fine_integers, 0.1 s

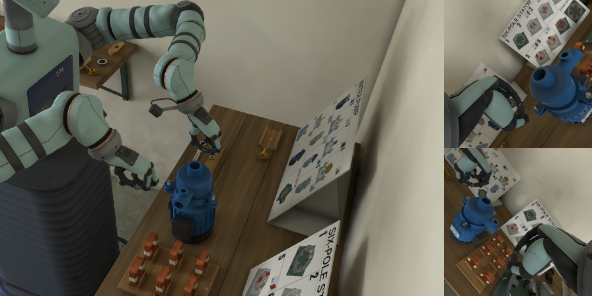R 476 -237 265, 0 0 -100, 99 14 0, 3, tips 15 27 91, 15 49 92, 6 37 54. L 543 -26 214, 0 2 -100, -99 15 1, 4, tips 14 -27 90, 16 -48 91, 5 -38 54. Base. Camera 791 -776 938, -20 72 -67, 94 33 8
47597,-23724,26461,20626,23669,-39,335,1506,2698,9081,1524,4860,9163,572,3726,5420,54299,-2578,21440,-20382,23801,219,380,1444,-2653,8995,1570,-4833,9111,525,-3753,5414,0,0,0

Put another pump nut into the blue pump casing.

47594,-23569,26500,20618,23670,-61,0,1492,3080,8925,1627,4508,9000,572,3727,5412,54488,-2940,19620,-20336,23907,11,40,1462,-2945,8886,1630,-4465,8919,524,-3704,5478,17,-23,-4
